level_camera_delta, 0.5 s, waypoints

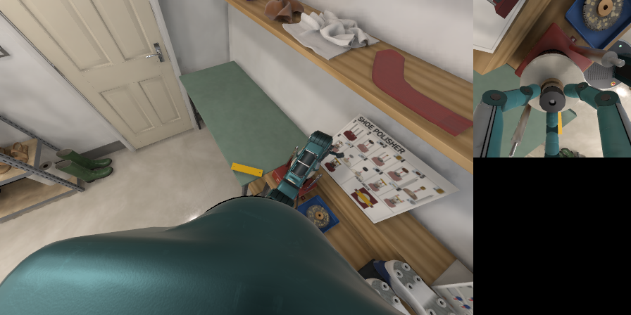R 343 673 373, 0 100 0, -77 0 -64, 40, tips 0 -28 152, 24 14 152, -24 14 152. Camera 929, 0 86 51, 100 0 0

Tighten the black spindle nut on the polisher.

R499501500500542500480t500507498i492495497m509495497
